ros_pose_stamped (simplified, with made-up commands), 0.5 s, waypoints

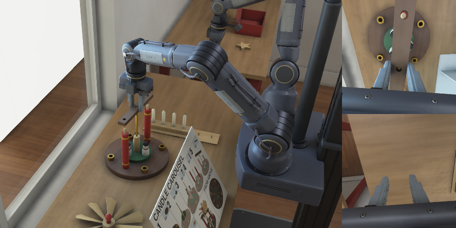R 362 -358 1011, 0 0 -100, 1 100 0, 36. L 547 134 1003, -1 0 -100, -99 15 1, 27. Base. Camera 98 1337 1873, 21 -79 -57, -96 -29 4
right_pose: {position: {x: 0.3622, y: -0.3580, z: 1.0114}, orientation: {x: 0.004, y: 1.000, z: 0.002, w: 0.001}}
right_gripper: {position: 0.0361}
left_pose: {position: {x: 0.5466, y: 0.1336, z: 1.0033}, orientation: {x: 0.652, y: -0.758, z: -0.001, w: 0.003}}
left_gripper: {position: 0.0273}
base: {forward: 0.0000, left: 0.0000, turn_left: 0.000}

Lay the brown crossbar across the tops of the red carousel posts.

right_pose: {position: {x: 0.3623, y: -0.3582, z: 1.0113}, orientation: {x: 0.005, y: 1.000, z: 0.002, w: 0.001}}
left_pose: {position: {x: 0.5464, y: 0.1330, z: 0.9902}, orientation: {x: 0.652, y: -0.758, z: -0.001, w: 0.003}}
left_gripper: {position: 0.0000}
base: {forward: 0.0000, left: -0.0001, turn_left: 0.000}
